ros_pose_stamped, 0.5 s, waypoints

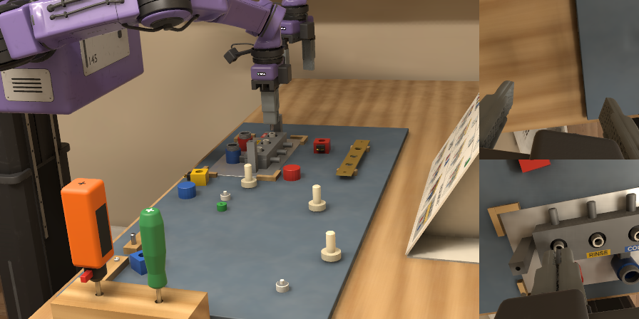R 432 131 87, 0 0 -100, -1 -100 0, 6. L 430 363 136, 0 0 -100, -34 -94 0, 94. Base. Camera 898 -1375 558, -32 89 -34, 95 32 -7
right_pose: {position: {x: 0.4322, y: 0.1313, z: 0.0871}, orientation: {x: -1.000, y: 0.003, z: 0.000, w: 0.002}}
right_gripper: {position: 0.0064}
left_pose: {position: {x: 0.4304, y: 0.3629, z: 0.1362}, orientation: {x: -0.985, y: 0.173, z: -0.001, w: 0.000}}
left_gripper: {position: 0.0940}
base: {forward: 0.0000, left: 0.0000, turn_left: 0.000}

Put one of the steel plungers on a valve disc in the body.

right_pose: {position: {x: 0.4316, y: 0.1320, z: 0.0718}, orientation: {x: -1.000, y: 0.003, z: 0.000, w: 0.003}}
right_gripper: {position: 0.0000}
left_pose: {position: {x: 0.4306, y: 0.3630, z: 0.1362}, orientation: {x: -0.985, y: 0.173, z: 0.000, w: 0.000}}
